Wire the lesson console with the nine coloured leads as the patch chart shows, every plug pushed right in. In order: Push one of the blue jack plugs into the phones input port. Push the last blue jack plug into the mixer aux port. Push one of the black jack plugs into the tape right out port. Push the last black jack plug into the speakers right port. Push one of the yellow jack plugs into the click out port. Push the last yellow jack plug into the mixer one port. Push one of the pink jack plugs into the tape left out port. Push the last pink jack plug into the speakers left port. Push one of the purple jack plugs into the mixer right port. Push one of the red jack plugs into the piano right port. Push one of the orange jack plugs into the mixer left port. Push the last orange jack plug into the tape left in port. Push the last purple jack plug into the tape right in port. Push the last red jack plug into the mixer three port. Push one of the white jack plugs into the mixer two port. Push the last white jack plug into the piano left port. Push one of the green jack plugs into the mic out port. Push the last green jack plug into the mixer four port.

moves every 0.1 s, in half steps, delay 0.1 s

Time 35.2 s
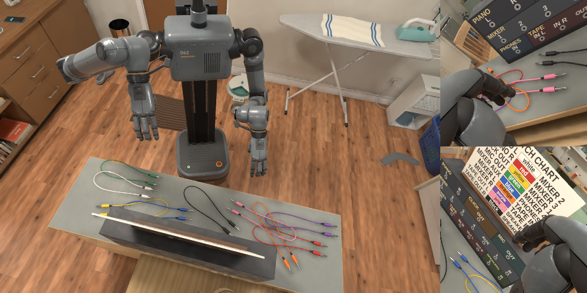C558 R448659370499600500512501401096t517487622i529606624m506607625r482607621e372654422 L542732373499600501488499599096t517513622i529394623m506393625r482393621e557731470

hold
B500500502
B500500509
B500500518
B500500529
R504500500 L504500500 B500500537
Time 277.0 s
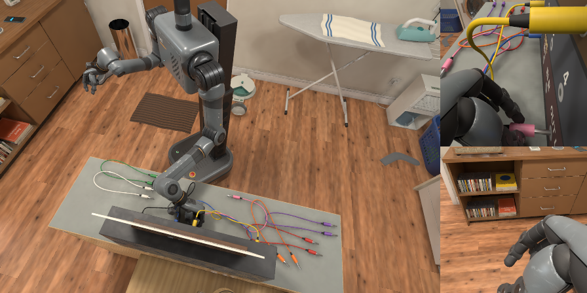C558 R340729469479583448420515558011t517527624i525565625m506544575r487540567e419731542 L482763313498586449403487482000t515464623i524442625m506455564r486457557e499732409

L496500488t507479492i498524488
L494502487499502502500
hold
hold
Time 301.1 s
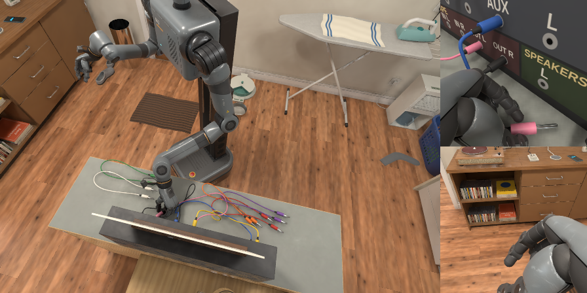C558 R340708469479583448420515558011t517527624i525565625m506544575r487540567e419711542 L443770328459586469424487564006t517470623i525438625m506456575r487460566e513710414

L499502502500490500500
L497504505500480500500t500499500i500502500
L497504505500484500500t500496500i500504500
hold
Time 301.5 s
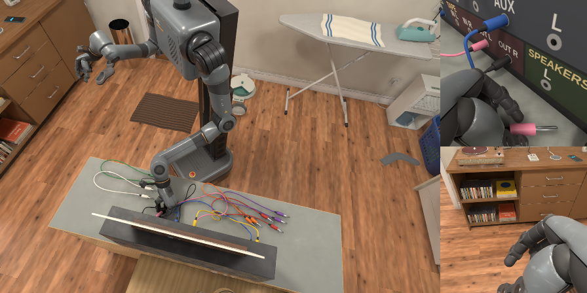C558 R340708469479583448420515558011t517527624i525565625m506544575r487540567e419711542 L443770328462586465419487557005t517469623i525439625m506456575r487460567e509711415

Lt500496500i500505500
Lt500499499i500503499
Lt500494499i499507498m500500499r500500499
Lt501489497i499511496m500500497r500500497
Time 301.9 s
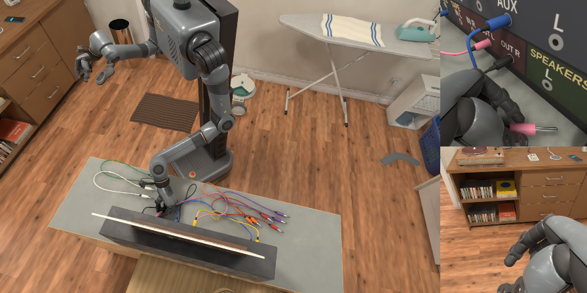C558 R340708469479583448420515558011t517527624i525565625m506544575r487540567e419711542 L443770328462586465418487556003t517468623i525441625m506456575r487460566e509711415

Lt501488497i499511496
Lm500500497r500500497
Lm500500497r500500497
Lm500500497r500500497
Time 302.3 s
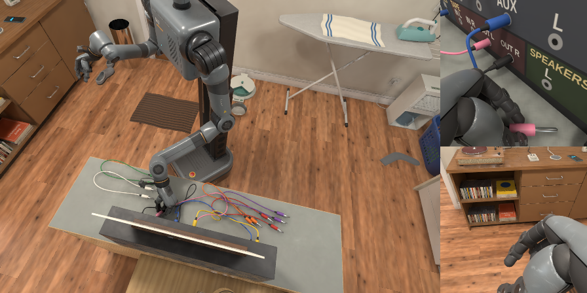C558 R340708469479583448420515558011t517527624i525565625m506544575r487540567e419711542 L443770328462585465419486556002t517467624i524442625m506456571r487460563e509711415

Lm500500497r500500497
hold
Lt501487496i499512495m500500497r500499497
Lt502485496i499514495m500500497
L503504499m500500497r500499498
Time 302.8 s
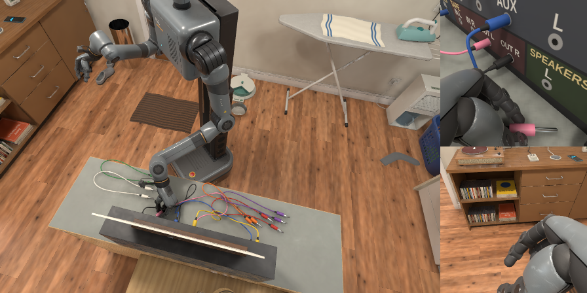C558 R340708469479583448420515558011t517527624i525565625m506544575r487540567e419711542 L443770328462585465419486556001t517467623i524443624m506456567r487459559e509711415

L503502499m500499498r500499498
Lt502484495i499514494m500499498r500499499
hold
hold
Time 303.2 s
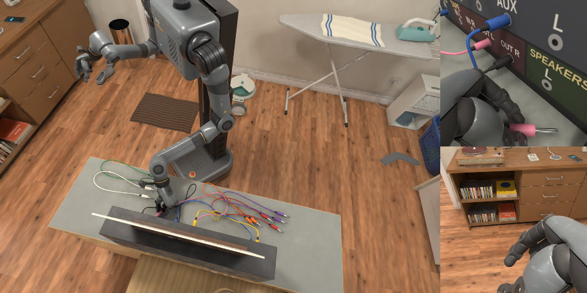C558 R340708469479583448420515558011t517527624i525565625m506544575r487540567e419711542 L443770328462585465419486556002t516467624i524443625m506455564r487458557e509711415

L503500499
L503496499
L499486502500498500500t502486496i499512496
L493476503500494500500t502491498i499508498
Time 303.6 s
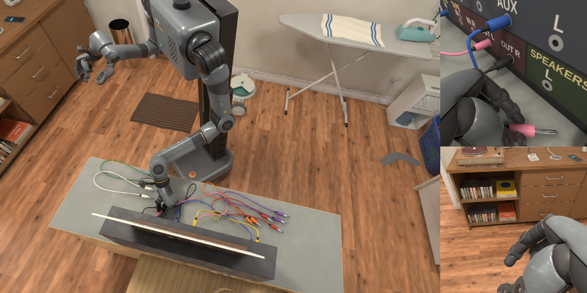C558 R340708469479583448420515558011t517527624i525565625m506544575r487540567e419711542 L443769328462586465418486556001t515467624i524443625m506455563r486458557e509712415

L486468507500486500500t503493498i500507498e481504497
L479466510500478500500t503492498m500500501e464506496
L475470513500470500500t503491498i499509497r500500501e451508499
L476474511500466500500t503489497i499510496
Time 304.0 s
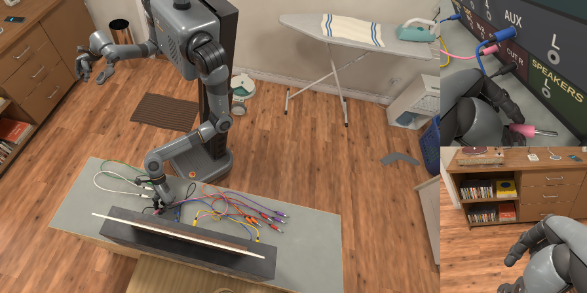C558 R340708469479583448420515558011t517527624i525565625m506544575r487540567e419711542 L440763330466586461412486545002t515467624i524442625m506455564r486458557e502713415

L490484508500464500500t503488497i499512496r500499500
L506496502500462500500t503487496i499513495m500500499
L517506496500462500500t503491498i499509497
L522510495500464500500t503492498i499508497
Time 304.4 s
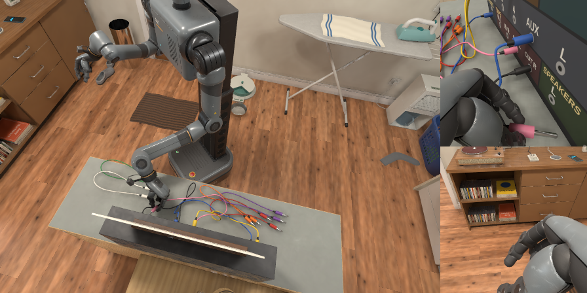C558 R340708469479583448420515558011t517527624i525565625m506544575r487540567e419711542 L439760331478586453403486520001t514466624i524443625m506455564r486457557e492713415

L523510494500468500500m500500501r500501500
L520510494500470500500
L515506495500478500500
L510504499500486500500
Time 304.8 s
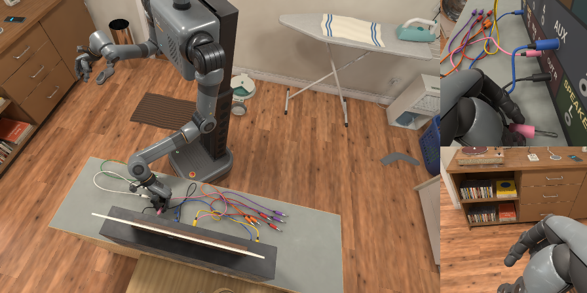C558 R340708469479583448420515558011t517527624i525565625m506544575r487540567e419711542 L444762329490586449401486497002t514467624i524442625m506455564r486458557e487713414

L504502500
L503500499500498500500
hold
L500500500
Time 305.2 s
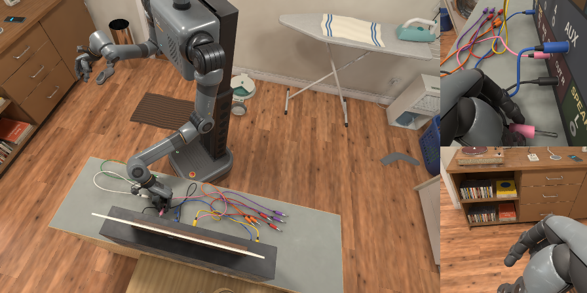C558 R340708469479583448420515558011t517527624i525565625m506544575r487540567e419711542 L445763329492586449401486493002t514467624i524442625m506455564r486458557e486713414

L498500499498498499500
L498500496496492500500
L497502493494484501500
L497502491493482503500
